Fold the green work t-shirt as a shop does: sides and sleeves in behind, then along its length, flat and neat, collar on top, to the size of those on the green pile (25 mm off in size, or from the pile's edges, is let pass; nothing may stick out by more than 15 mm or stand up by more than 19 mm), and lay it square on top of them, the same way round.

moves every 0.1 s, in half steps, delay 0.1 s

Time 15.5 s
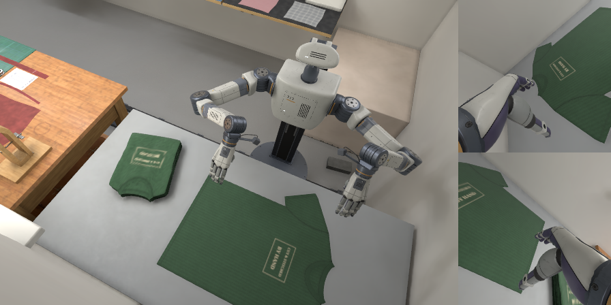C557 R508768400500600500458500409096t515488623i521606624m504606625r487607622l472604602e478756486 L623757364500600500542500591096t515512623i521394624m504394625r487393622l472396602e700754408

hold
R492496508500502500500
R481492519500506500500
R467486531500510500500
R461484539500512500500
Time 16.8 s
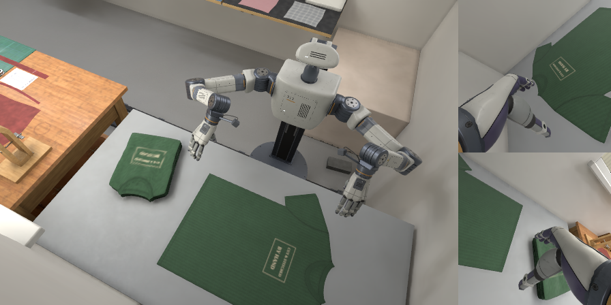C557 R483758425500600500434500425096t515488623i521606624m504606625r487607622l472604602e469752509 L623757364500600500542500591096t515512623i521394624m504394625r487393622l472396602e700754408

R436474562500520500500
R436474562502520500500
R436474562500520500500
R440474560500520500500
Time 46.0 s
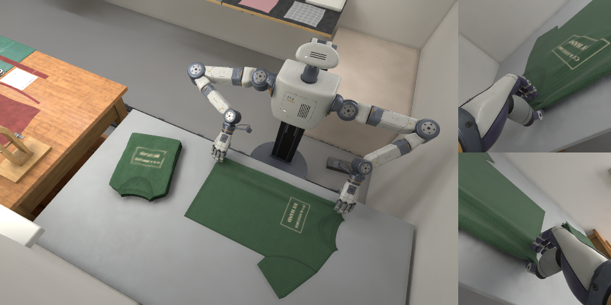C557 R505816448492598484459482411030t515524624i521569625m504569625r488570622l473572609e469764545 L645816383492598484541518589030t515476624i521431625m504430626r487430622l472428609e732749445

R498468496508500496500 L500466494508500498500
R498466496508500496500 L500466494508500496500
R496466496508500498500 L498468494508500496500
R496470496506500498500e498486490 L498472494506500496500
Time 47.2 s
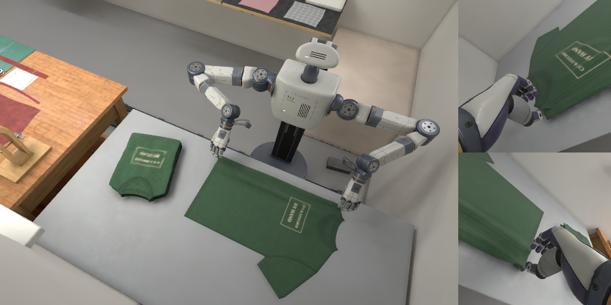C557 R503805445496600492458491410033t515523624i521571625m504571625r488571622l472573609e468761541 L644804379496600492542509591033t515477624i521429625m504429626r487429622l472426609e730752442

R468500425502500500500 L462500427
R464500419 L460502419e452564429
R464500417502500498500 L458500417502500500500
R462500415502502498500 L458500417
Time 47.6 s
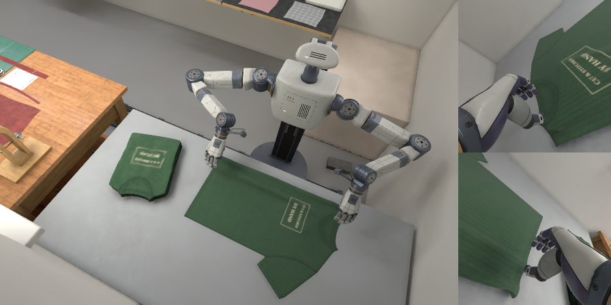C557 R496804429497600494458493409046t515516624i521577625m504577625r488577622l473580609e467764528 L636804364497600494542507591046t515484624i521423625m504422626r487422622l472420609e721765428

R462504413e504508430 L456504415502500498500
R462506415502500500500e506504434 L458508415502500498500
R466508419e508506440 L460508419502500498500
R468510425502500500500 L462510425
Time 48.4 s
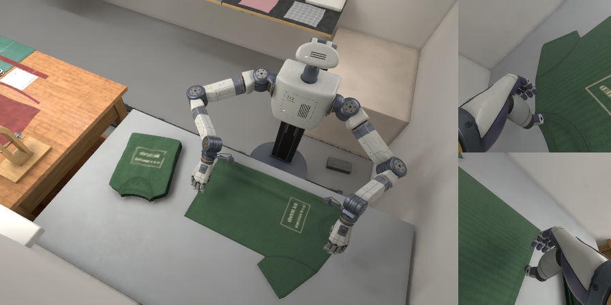C557 R483809399499600498458498409046t515516624i521577625m504577625r488578622l473580609e472768503 L620809334499600498542502591046t515484624i521423625m504422626r487422622l472420609e694777408

R483522464 L481520465500500498500
R485522472500502500500 L485524470500500498500
R491522478502502500500 L487522478
R494522484 L492520484502500500500
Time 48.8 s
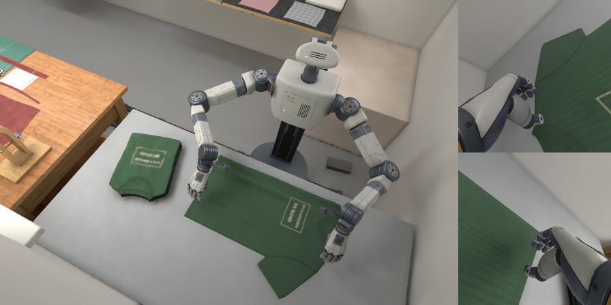C557 R480813393500600499457499410046t515516624i521577625m504577625r488578622l473580609e474770497 L617813328500600499542501591046t515484624i521423625m504422626r487422622l472420609e688779405

R496520490 L496520490
R496516494500500500500 L496516492
R500510496 L498510496500500498500
hold
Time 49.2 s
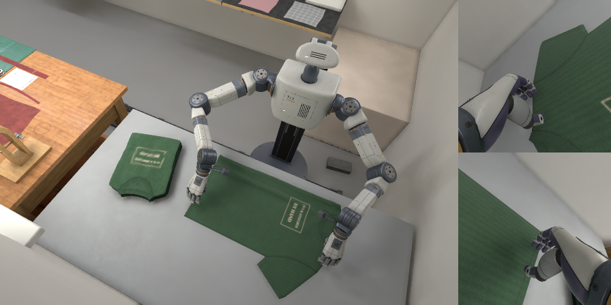C557 R479817391500600500457500410046t515516624i521577625m504577625r488578622l473580609e475771496 L616817326500600500543500591046t515484624i521423625m504422626r487422622l472420609e685780405

R500502500
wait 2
L500502500
R500504500 L500506500
R500508500 L500510502
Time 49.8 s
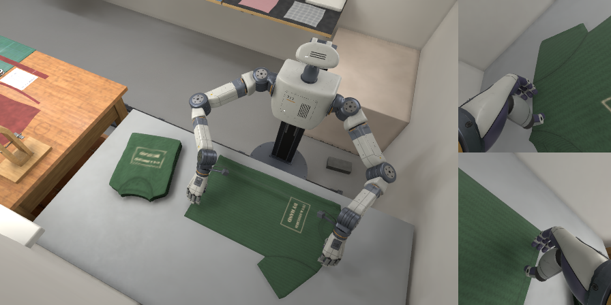C557 R479817391500600500457500410046t515516624i521577625m504577625r488578622l473580609e475771496 L616817326500600500543500591046t515484624i521423625m504422626r487422622l472420609e685780405

R500512500 L498512502
R500512498 L498512500
R500512498500498500500e500498498 L498512500
R500512500 L498512500500500502500e502498500
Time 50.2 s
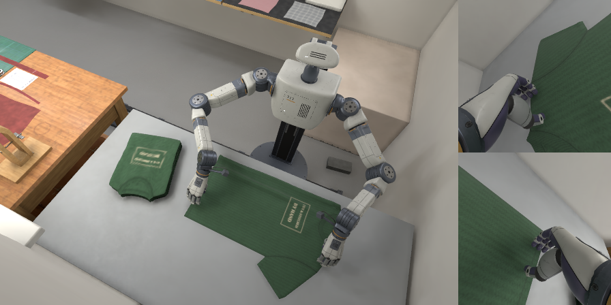C557 R479819391500600500457500410046t515516624i521577625m504577625r488578622l473580609e475772496 L616819326500600500542500591046t515484624i521423625m504422626r487422622l472420609e685781405

R500510500 L498512502
R500510500 L500508500
hold
R500502500
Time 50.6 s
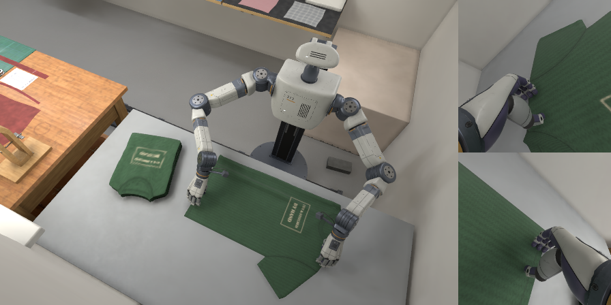C557 R479821391500600500458500409046t515516624i521577625m504577625r488578622l473580609e475772496 L616821326500600500543500591046t515484624i521423625m504422626r487422622l472420609e686781405

L500502500
hold
hold
L500504500
R500504500 Lt501500500
R500506500 L500506500m500501499
Rm501500500
R500508500 L500508500
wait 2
Lm500499501
L498510498
Rm499501501
Li501500500
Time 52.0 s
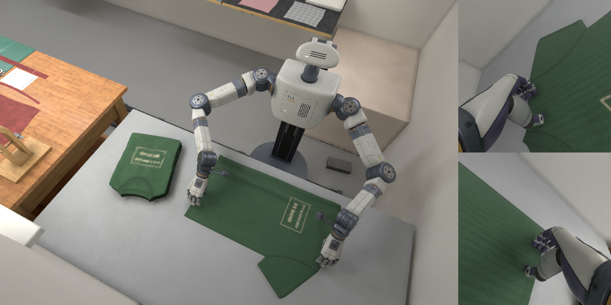C557 R479821391500600499458499409046t515517624i521578625m504577625r488578622l473580609e475772496 L616821326499600500542500591046t515484624i521423625m504423625r487422622l472420609e686781405

Ri499499500 L500510500
Rt500499501 Lt501500501
Li500500501
hold
Rt500505500i501495500m500495500r500495500l500495500 Lt500495500i500505500m500505500r500505500l500505500
R500510502t500506500m500494500 L500510502t500494500i500507500
R500510504i501495500r500495500l500495500 L502510504m500505500r500505500
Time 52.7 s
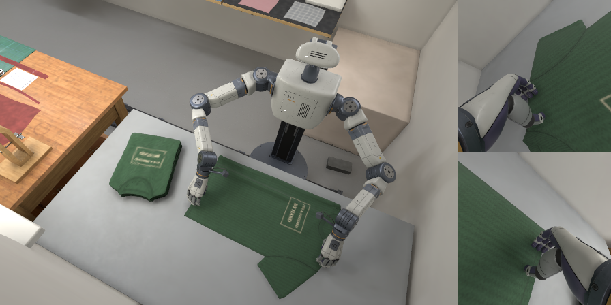C557 R479821391500600500458500409040t515519625i521574625m504574626r488574622l472576609e475772496 L616821327499600500543500591040t514481625i521426626m504426625r487426622l472424609e686781405

R500510504t500506500i500495500m500494500r500494500l500495500 L502510504t501494500i500506500m500505500r500506500l500505500
R502510504t500506500i500495500m500494500r500494500l500495500 L502510504t500494499i500507499m500505500r500506500l500505500
R502510504t500506500i500495500m500494500r500494500l500495500 L502510504t500494500i500507500m500505500r500506500l500505500
R500510504t500507499i500495500m500494500r500494500l500495500 L502510504t500494500i500506500m500505500r500506500l500505500
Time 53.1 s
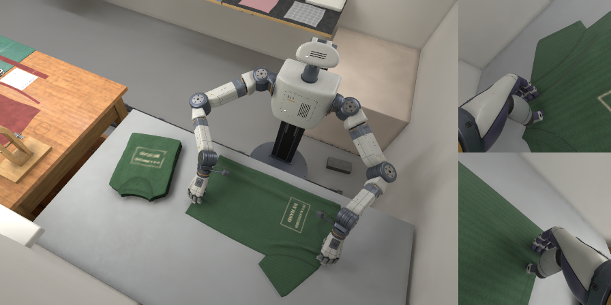C557 R480821393500600500458500409029t514524625i521568625m504567626r488567622l472570609e475772497 L616821328499600500542500591028t515476625i521433625m504432625r487433622l472429609e687781406

R500510504t501507499i500495500m500494500r500494500l500495500 L502510504i500505500m500505500r500506500l500505500
R500510504t500507500i500495500m500494500r500494500l500495500 L502510504t500494500i500507500m500505500r500506500l500505500
R500510504t500505500i500495500m500494500r500494500l500495500 L502510504t500494500i500506500m500505500r500506500l500506500
R500510506t500505500i500495500m500494500r500494500l500495500 L502510504t500494500i500506500m500505500r500506500l500506500
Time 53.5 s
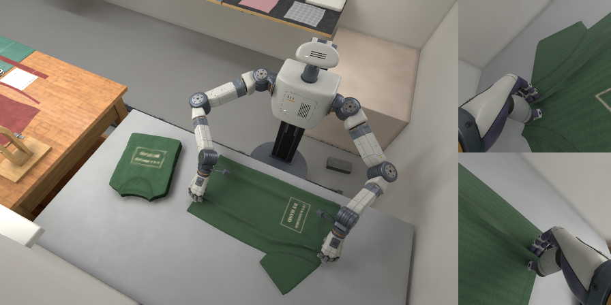C557 R480821393500600500458500409016t515530625i521562625m504560626r488560622l472564609e474772498 L617821329499600500543501591016t514470625i521440626m504438625r487440622l472436609e688781406

R500510506t500506500i500495500m500494500r500494500l500495500 L502510504t501493499i500507499m500505500r500506500l501506500
R500510506t500506500i500495500m500494500r500494500l500495500 L504510504t501493499i500507499m500505500r500506500l501506500
R500510504t500506500i500494500m500494500r500494500l500495500 L504510504t501493499i500507499m500505500r500506500l500506500
R502510506t500507500i500494500m500494500r500494499l500495500 L502510504t500495500i500506500m500505500r500506499l500506500
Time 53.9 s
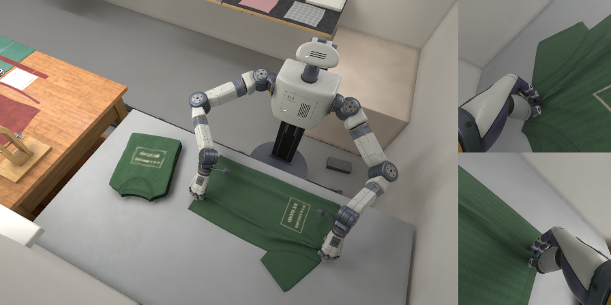C557 R481821395500600499458499409004t515535625i521556626m504554626r488552622l472558609e474772499 L617821330499600500542500591004t515464624i522446626m504444625r487447622l473443609e689781407

Rt500507499i500494499m500494499r500494499l500495500 L502510504t500495500i499505499m500505500r500506499l500506500
R500512504t500508499i500493499m500494499l500495500 L502510504t500494500i499506499m500505500l500506500
R500512504t500505499i500493498m500498499l500494500 Lt500493499i499502499m500506499
Rt501517494i499491497m501494497 Lt500496499m500504499
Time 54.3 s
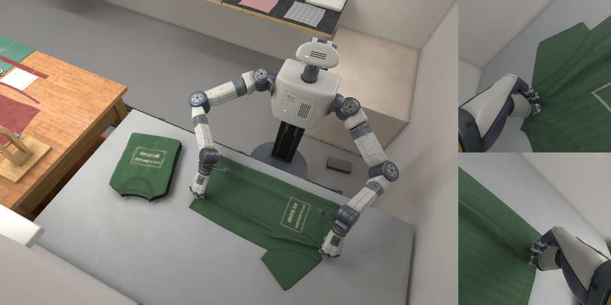C557 R481821395500600499458499409000t515537626i522553626m503551627r488547621l472552609e474772499 L617821331499600500542501591000t515462626i521447626m504448626r487453621l472450610e690781407

Rt503533485i498483492m501490494 Lt501483494i499510496m500505497
R498510500t506545474i497476488m502485492 Lt503468485i498519492m501508495
R498510500 Lt506456475i498526488m501512493
Rt507544475
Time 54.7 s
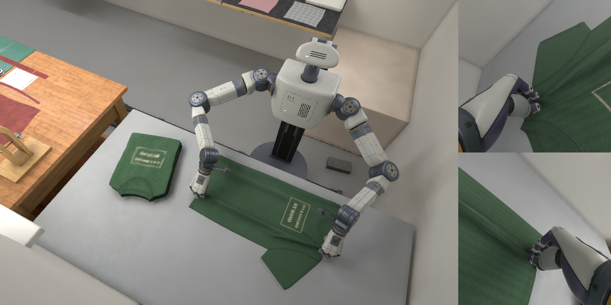C557 R481821395500600499458499409000t515539625i520553626m502549626r488547621l472549609e474772499 L618821331499600500542501591000t515460625i523448626m503449625r487453621l472451610e690781407

Rm503487493
Li497526487m503511494
Ri497474487 Lt507457475
hold
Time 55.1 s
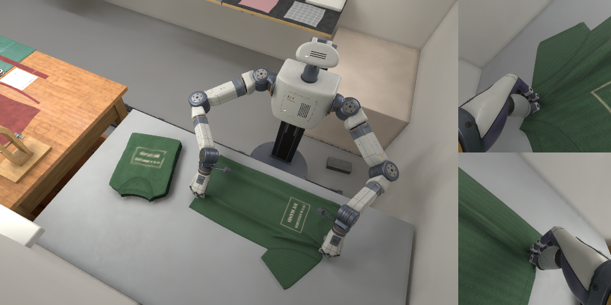C557 R481821396500600499458499409000t516540625i521553626m503550626r488547621l472549609e474772499 L617821331499600500543501591000t515460625i522448626m505450625r487453621l472451610e690781407

hold
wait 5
R498498504502500500500 L506500502
R498488508504500500500 L510488504500498496500
R498476508 L510476506
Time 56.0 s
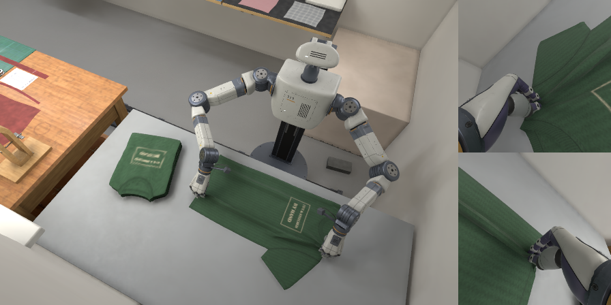C557 R481820396500600501458501409000t516540625i522553626m503550626r488547621l472549609e473772500 L618820331500600500542500591000t515460625i522448626m507449625r487453621l472451610e691781408

R500466508 L506466508
R502462510 L506462510
R504462510 L504464510
R506464512 L504464512
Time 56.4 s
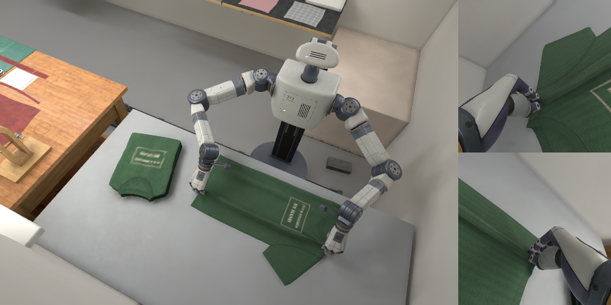C557 R482813398500600501458501409000t516540625i522553626m503550626r488547621l472549609e472769501 L620813333501600500542500591000t515460625i522448626m507449625r487453621l472451610e692778408

R506464516 L506462516
R509464520 L511464520
R511462524 L511464524
R513464526 L511464526
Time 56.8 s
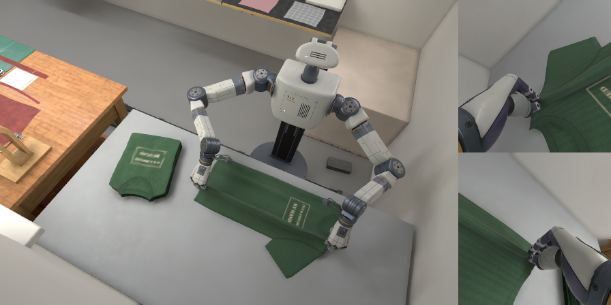C557 R483806402500600501458501409000t516540625i522553626m503550626r488547621l472549609e471767504 L621806337501600499542500591000t515460625i522448626m507449625r487453621l472451610e696776409

R511464526 L513462526
R511462528 L513462528
R513462530 L513462528
R515462532 L513464532
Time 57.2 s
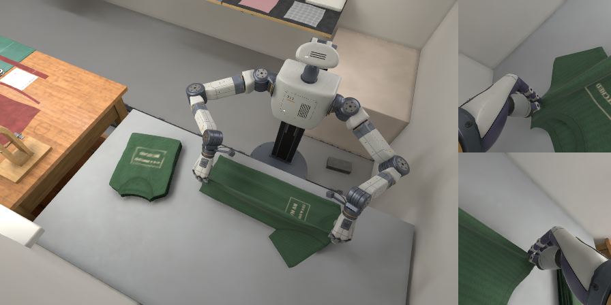C557 R486798408500600501458501409000t516540625i522553626m503550626r488547621l472549609e470764508 L624798342501600499542500591000t515460625i522448626m507449625r487453621l472451610e700773410

R515464532e493480522 L515464532
R515462532 L515464534
R515464532 L517462534
R515462534 L515462534
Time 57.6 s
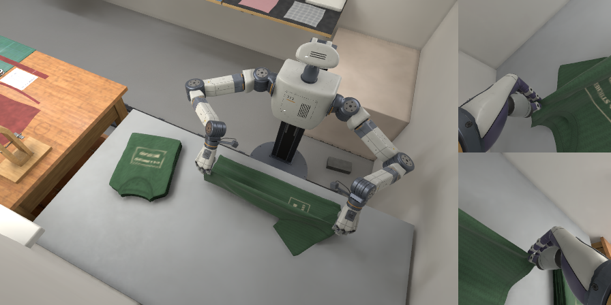C557 R489790414500600501458501409000t516540625i522553626m503550626r488547621l472549609e469760512 L627791349501600499542500591000t515460625i522448626m507449625r487453621l472451610e704770413

R515464534 L515462534
R515462536 L515464536
R517466536 L517466536
R517466536 L517468536
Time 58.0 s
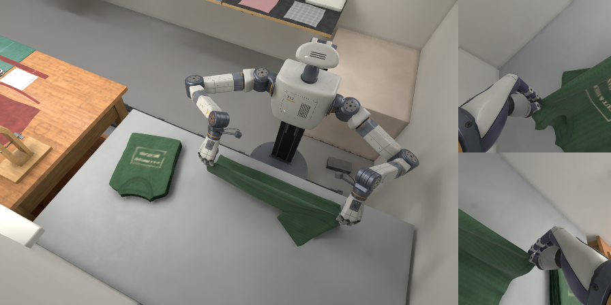C557 R492783421500600501458501409000t516540625i522553626m503550626r488547621l472549609e468758516 L630783356501600499542500591000t515460625i522448626m507449625r487453621l472451610e708767415

R517468538 L517468538
R517468538 L517468538
R517468538 L517468538
R515468536 L517468536
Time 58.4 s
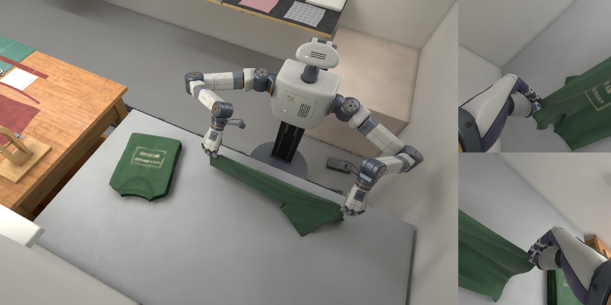C557 R496776429500600501458501409000t516540625i522553626m503550626r488547621l472549609e467755520 L634777364501600499542500591000t515460625i522448626m507449625r487453621l472451610e712764418

R517470536 L517470536502500500500
R517472536 L517472536e521482517
R517474536e499484520 L517474538e521478519
R517476538 L517476538e523484521
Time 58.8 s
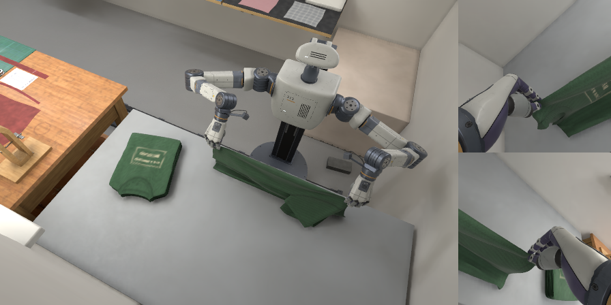C557 R500771436500600501458501409000t516540625i522553626m503550626r488547621l472549609e467753523 L637771371501600500542500591000t515460625i522448626m507449625r487453621l472451610e716760422

R517476536 L515476536
R515480536 L517480534
R515480532 L515480534
R515482532 L515482532
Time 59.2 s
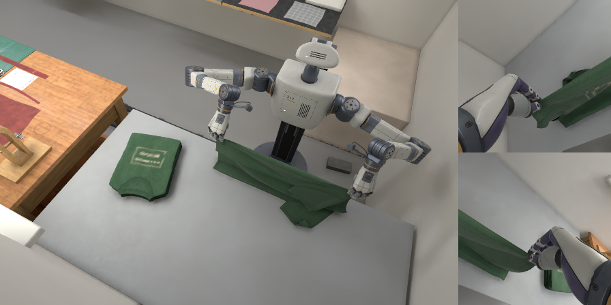C557 R503766443500600501458501409000t516540625i522553626m503550626r488547621l472549609e467751527 L641766379501600500542500591000t515460625i522448626m507449625r487453621l472451610e720758426

R515482532 L515484532
R513486532 L515488532
R513490530 L513488530
R513492528 L513490528
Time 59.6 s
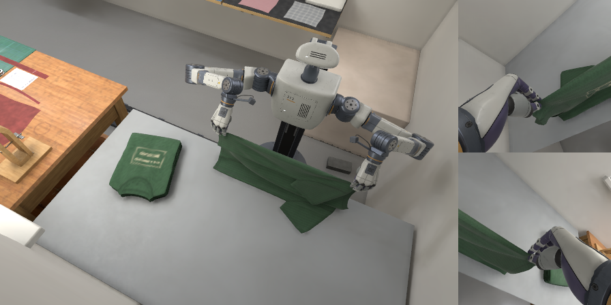C557 R506763450500600501458501409000t516540625i522553626m503550626r488547621l472549609e467749530 L643764385501600500542500591000t515460625i522448626m507449625r487453621l472451610e723755430

R511492524 L511492524
R506494516 L508496516
hold
R500500500
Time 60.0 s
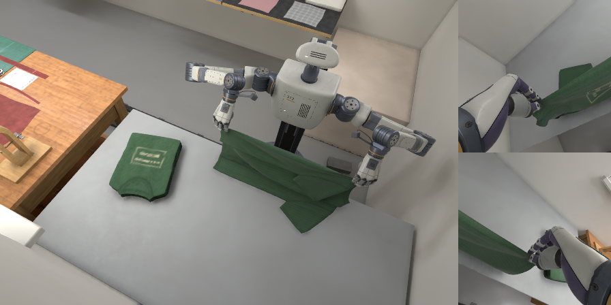C557 R507762453500600501458501409000t516540625i522553626m503550626r488547621l472549609e467749531 L645763389501600500542500591000t515460625i522448626m507449625r487453621l472451610e725754432

hold
hold
hold
hold
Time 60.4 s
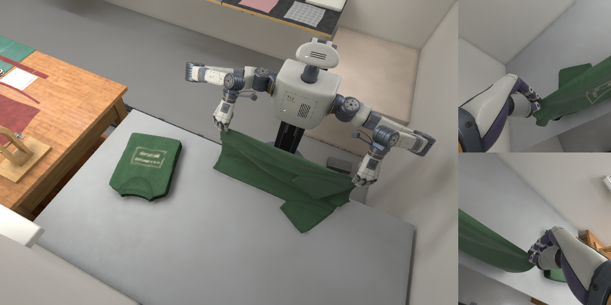C557 R507762453500600501458501409000t516540625i522553626m503550626r488547621l472549609e467749531 L645763388501600500542500591000t515460625i522448626m507449625r487453621l472451610e725754432

hold
hold
hold
hold
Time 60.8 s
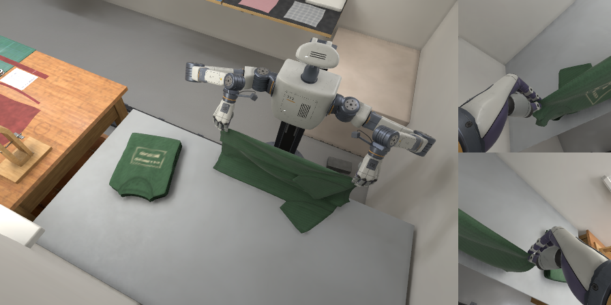C557 R507762453500600501458501409000t516540625i522553626m503550626r488547621l472549609e467749531 L645763388501600500542500591000t515460625i522448626m507449625r487453621l472451610e725754432

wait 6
L500500498
R496504492500502498500 L496500490502502500500
R492508484 L494502484
R489512478 L489506478502502500500
R489514480502500498500 L489510478502500500500
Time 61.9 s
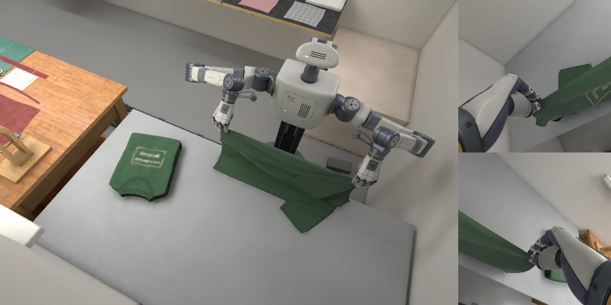C557 R506763451501600501457501410000t516540625i522553626m503550626r488547621l472549609e467750530 L644763386501600501543499590000t515460625i522448626m507449625r487453621l472451610e723755430

R491516482504500498500 L489512478504500500500
R491518482 L491516478504500498500
R491520478502500498500 L491518476504500498500
R491522478504500498500 L489518476
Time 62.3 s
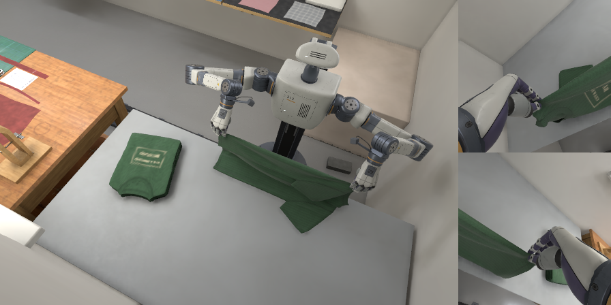C557 R505767447502600503457504410000t516540625i522553626m503550626r488547621l472549609e467751528 L642766382502600504543496590000t515460625i522448626m507449625r487453621l472451610e720757426

R489524478504500498500 L489518476502500498500
R489524480504500500500 L489522478504500498500
R489526480504500498500 L489524476504500498500
R489526478504500498500 L489526476504500498500
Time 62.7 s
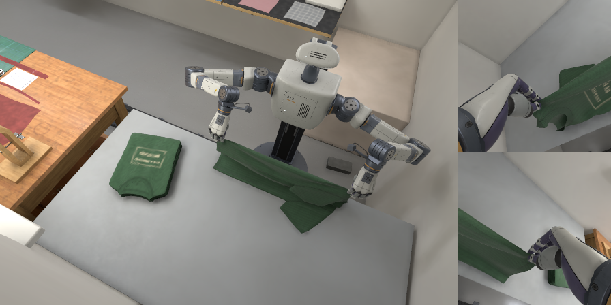C557 R503772443503600506457507410000t516540625i522553626m503550626r488547621l472549609e467753526 L640770377503600506543493590000t515460625i522448626m507449625r487453621l472451610e717759423

R489528478504500498500 L489526476504500498500
R491530478504500498500 L487526476504500498500
R489530476 L487526474
R489530476504500498500e500504488 L487526472504500498500
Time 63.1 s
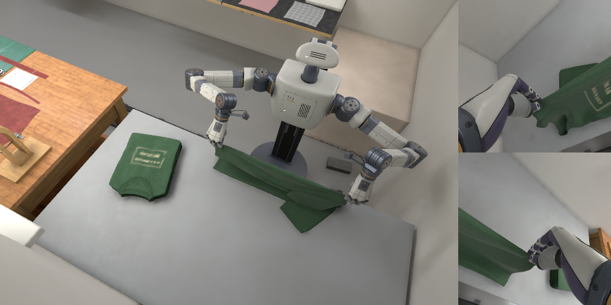C557 R501777439505599509458510410000t516541625i522553626m503550626r488547621l472549609e467755523 L637775372504599509543490590000t515460625i522448626m507449625r487453621l472451610e714762420

R489530476504500498500 L489526474
R489530476504500498500 L489528474504500498500
R489532476504500500500 L487528474504500498500
R487530476504500498500 L487528472504500498500
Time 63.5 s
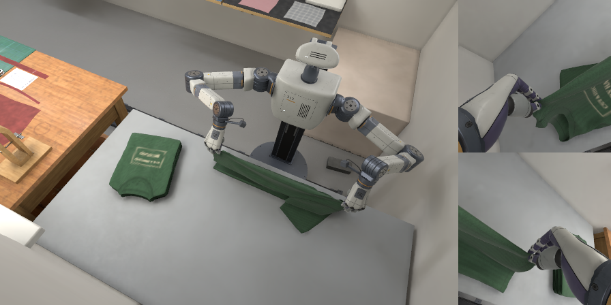C557 R498784434507599512458514410000t516541625i522553626m503550626r488547621l472549609e467757520 L635781367506599512543487589000t515460625i522448626m507449625r487453621l472451610e710765416

R487532476504500498500 L487528472504500498500
R487532476504500498500 L487528472504500498500
R489532474504500498500 L487528472504500498500
R489532474506500498500 L487530470504500498500
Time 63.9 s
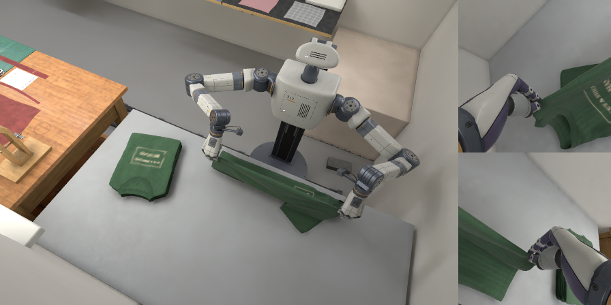C557 R496790429508598515458517411000t516541625i522553626m503550626r488547621l472549609e468759516 L632787361507599515542483589000t515460625i522448626m507449625r487453621l472451610e705767413

R487532474 L487530470504500498500
R487530474504500498500 L487530472504500498500e478504485
R487532474504500498500 L487528474504498498500
R489530474504500498500 L487528474504500498500
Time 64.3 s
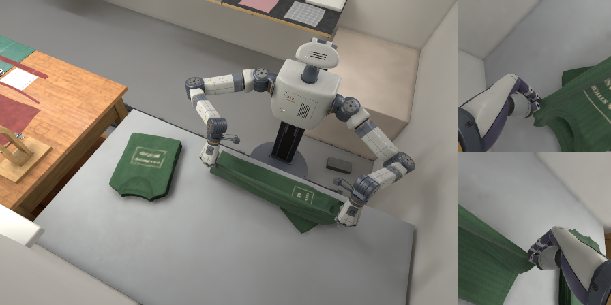C557 R494797424510598519459521412000t516541625i522553626m503550626r488547621l472549609e469762512 L630793356509598519542479588000t515460625i522448626m507449625r487453621l472451610e701769410

R489530474504500498500 L487528472504500498500
R487530472504500498500 L487530472504500498500
R487530472504500500500 L487530474
R487528474504500500500 L487530474502500498500
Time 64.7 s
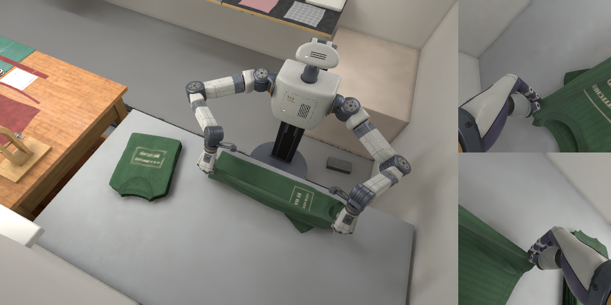C557 R491803418511597522459525412000t516541625i522553626m503550626r488547621l472549609e470764507 L627799350510597522541476588000t515460625i522448626m507449625r487453621l472451610e696771407

R489528474504500498500 L489528474504500498500
R487528474e507506478 L487528474504500498500
R487526472502500500500e507502478 L487526474504500498500
R487522472502500500500 L489526474
